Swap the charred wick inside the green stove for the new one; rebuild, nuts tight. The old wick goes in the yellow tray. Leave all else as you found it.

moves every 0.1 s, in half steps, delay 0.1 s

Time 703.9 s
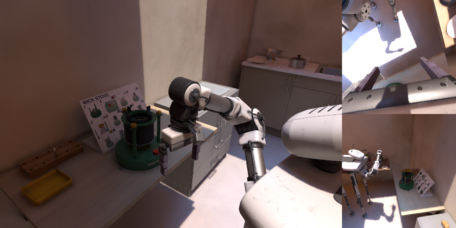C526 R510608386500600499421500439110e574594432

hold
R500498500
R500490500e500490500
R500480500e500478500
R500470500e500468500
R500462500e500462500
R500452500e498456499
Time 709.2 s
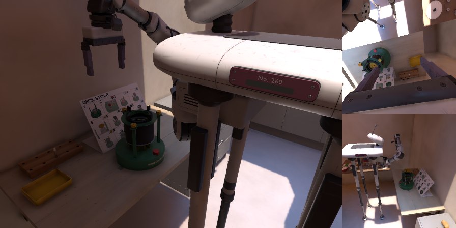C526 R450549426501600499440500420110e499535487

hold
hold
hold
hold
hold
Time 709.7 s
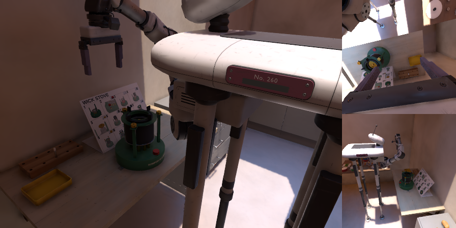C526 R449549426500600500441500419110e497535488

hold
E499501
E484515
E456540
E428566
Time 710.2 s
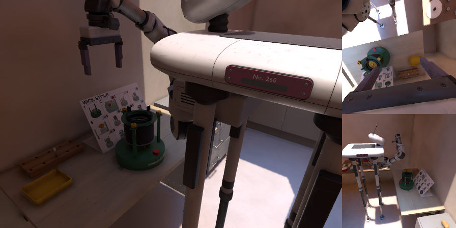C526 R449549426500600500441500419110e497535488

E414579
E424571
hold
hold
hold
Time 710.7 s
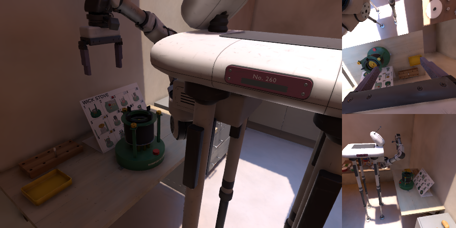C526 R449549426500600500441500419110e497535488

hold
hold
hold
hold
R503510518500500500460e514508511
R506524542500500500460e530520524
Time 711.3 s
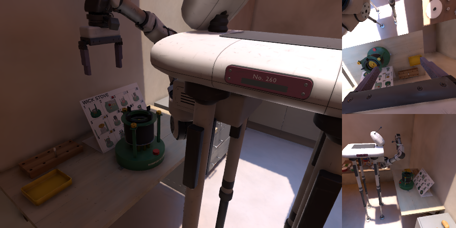C526 R449549426500600500441500419110e497535488

R511538571500500500460e550536537
R513550591500500500460e566548542
R516558605500500500460e576556541
R517562611502500501460e579558536
R519562612502500501464e580556530
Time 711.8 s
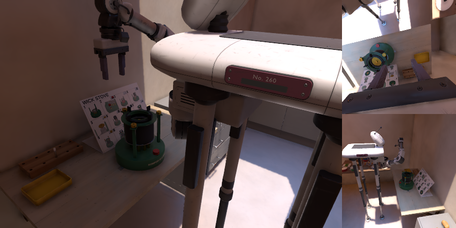C526 R452561448500600499441499419057e511545497

R517562611e595532511
R517564611e601512494
R517564611e596502483
R517564611e572520491
R515564610e559516490
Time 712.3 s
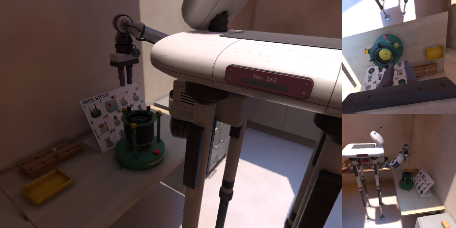C526 R457578477500600499441499419028e535553500

R513560601e545518493
R514552590
R509542563
R503530540
R501514517
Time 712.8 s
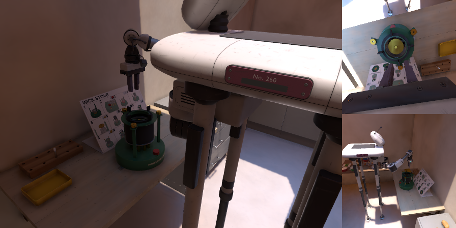C526 R460592499500600499441499419028e546560499

hold
hold
hold
hold
R487520509
R475544520501502498500
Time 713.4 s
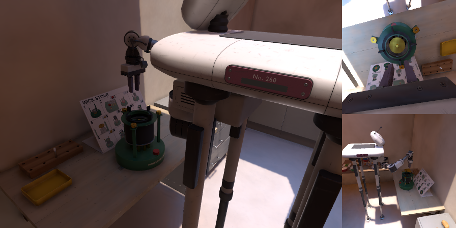C526 R460593500500600500441500419028e546561500

R465574532
R463592536500502500500
R472596525
R484586514
R495564504
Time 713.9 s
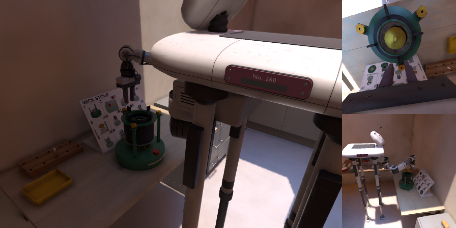C526 R452612507500600499440500420028e541570504

R499540502502500501472
R502518501
hold
R500500500
hold
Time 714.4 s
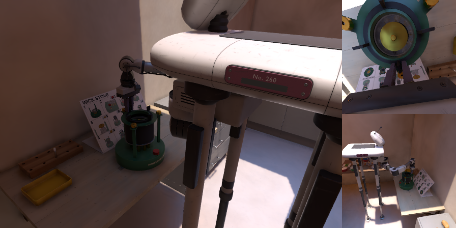C526 R452622508500600500440500420010e541575505

R500500500
hold
hold
R500480500
R503462502500502500500
R515456517498510499500
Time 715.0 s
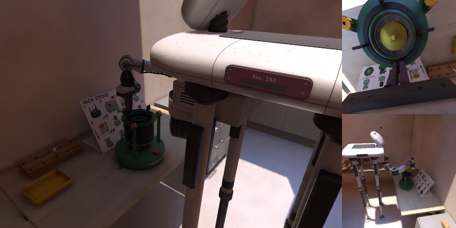C526 R452619508499600501440500420005e541575505

R531462534498522499500
R545472552500552500500
R555480562500582500500e543472478
R557488560498600499500e538470477
R550490556498604499500
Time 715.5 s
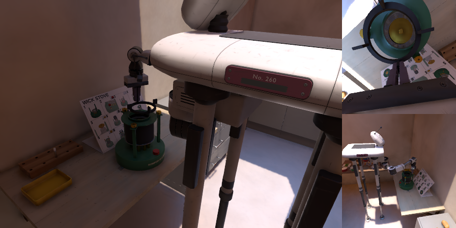C526 R462612519499600501411500455005e548569501

R546494554498604499500
R546498554498604499500
R549500553498604499500
R548502552500604500500
R548504552500606500500
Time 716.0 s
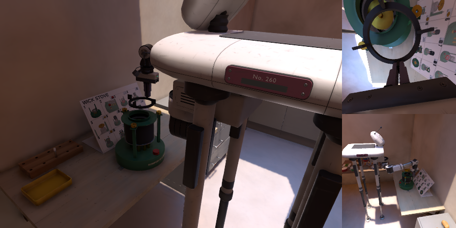C526 R474612534501600500412500547005e555564497

R546508551499606502500
R545510552499606502500
R546514551499604502500
R544516550502604501500
R544520550502604501500
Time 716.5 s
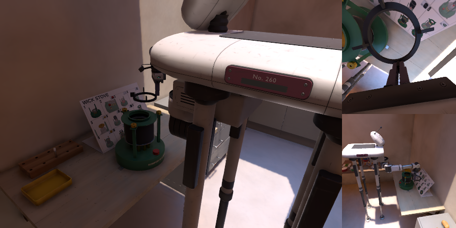C526 R486615547501600500489501599005e558561494

R544524550501606503500
R542530549501606503500
R539534546502606501500
R537538543502604501500
R535542542503604502500
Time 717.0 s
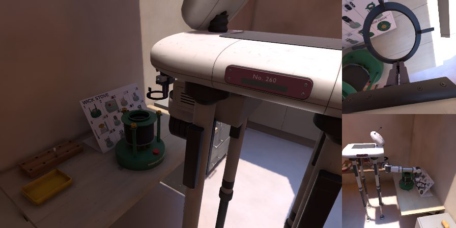C526 R497623560501600499576499565005e558561494

R535544539503604502500
R529548536502606501500
R527552532502606501500
R526556531502606501500
R523558527503604502500
